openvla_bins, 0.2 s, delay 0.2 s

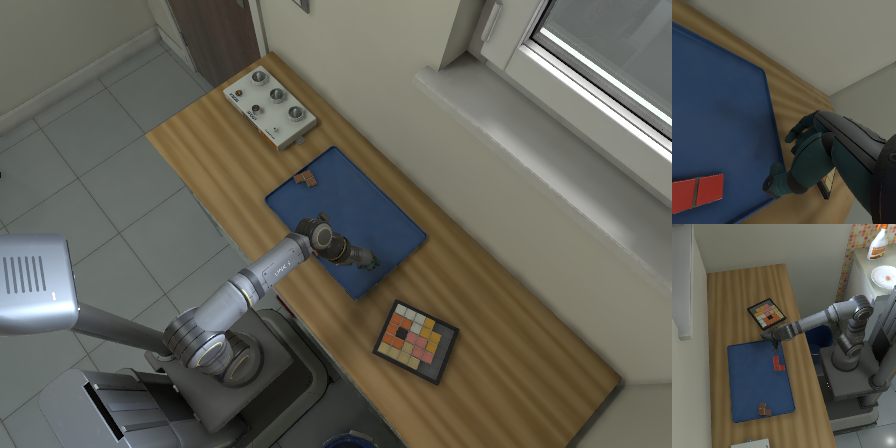R 58 107 1098, -1 45 89, 99 11 -5, 20, tips 13 17 90, 14 62 91, 6 36 62. Base. Camera 1119, 0 -37 -93

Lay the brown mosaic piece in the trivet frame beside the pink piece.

110 97 140 144 121 113 65 128 128 128 128 128 128 128 128 128 128 128 128
